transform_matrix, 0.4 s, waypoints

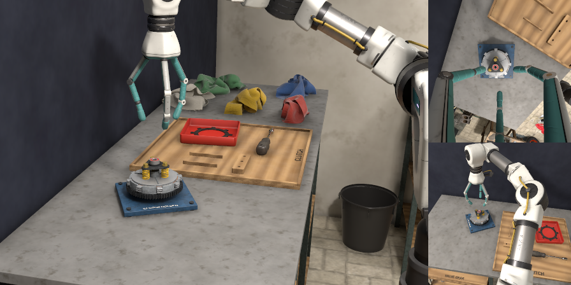R 648 -1 203, 1 0 -100, -100 4 -1, 75, tips 0 -44 199, 38 22 199, -38 22 200. Base. Camera 274 1241 609, 18 -92 -34, -98 -20 2
matrix: -0.040 -0.999 0.005 0.648 -0.999 0.040 0.000 -0.001 0.000 -0.005 -1.000 0.203; gripper: 0.075; thumb: 0.000 -0.044 0.199; index: 0.038 0.022 0.199; middle: -0.038 0.022 0.200
base: 0.000 0.000 0.000

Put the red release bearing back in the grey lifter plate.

matrix: -0.040 -0.999 0.002 0.634 -0.999 0.040 -0.001 -0.004 0.001 -0.002 -1.000 0.232; gripper: 0.077; thumb: 0.000 -0.045 0.199; index: 0.039 0.023 0.199; middle: -0.039 0.023 0.200
